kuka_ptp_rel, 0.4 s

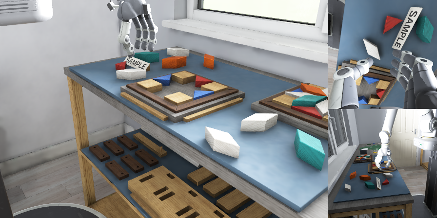R joints -21 32 -17 132 42 17 -61, 482 43 122, 12 4 -99, 94 30 13, 51, tips 0 -38 176, 30 36 178, 0 36 178, -30 36 178. Torso joints 859. Base. Camera -117 -844 375, 57 71 -42, 78 -63 0

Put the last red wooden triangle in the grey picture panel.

PTP_REL {A1 -17.40, A2 3.74, A3 -8.60, A4 -2.82, A5 -2.98, A6 3.61, A7 37.07}
GRIP(50.9)
